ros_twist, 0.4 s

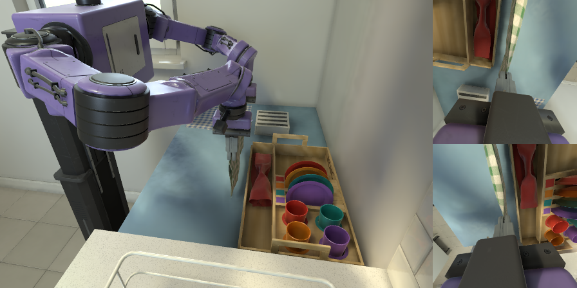R 436 -104 977, 0 0 -100, 100 0 0, 2. L 438 105 977, 0 -1 -100, -100 0 0, 2. Base. Camera 512 -716 1405, -16 83 -54, 98 18 -2

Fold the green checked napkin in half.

right_twist: {linear: {x: 0.000, y: 0.000, z: 0.000}, angular: {x: 0.00, y: 0.00, z: 0.00}}
right_gripper: {position: 0.003}
left_twist: {linear: {x: 0.000, y: 0.000, z: 0.000}, angular: {x: 0.00, y: 0.00, z: 0.00}}
left_gripper: {position: 0.003}
cmd_vel: {linear: {x: 0.000, y: 0.000}, angular: {z: 0.000}}
